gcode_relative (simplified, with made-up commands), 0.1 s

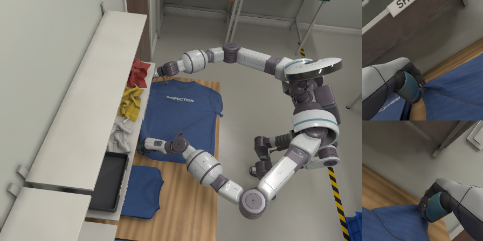R 1067 -218 838, 42 0 -91, 91 1 42, 0, tips 23 52 152, 30 71 155, 6 67 153. L 948 283 836, 47 0 -88, -88 -1 -47, 0, tips 23 -50 151, 30 -71 154, 6 -72 154. Base. Camera 748 1022 2194, 1 -59 -81, -99 -11 7

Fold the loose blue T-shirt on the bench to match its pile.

T1 M100 (thumb) -0.9 -5.7 2.6
T1 M100 (index) -0.3 4.8 2.0
T1 M100 (middle) -0.9 0.6 1.2
T2 G91 G1 X0.0 Y0.0 Z0.0 A0.0 B0.0 C0.0 S0.0
T2 M100 (thumb) -0.7 2.4 1.2
T2 M100 (index) -0.3 -1.4 1.3
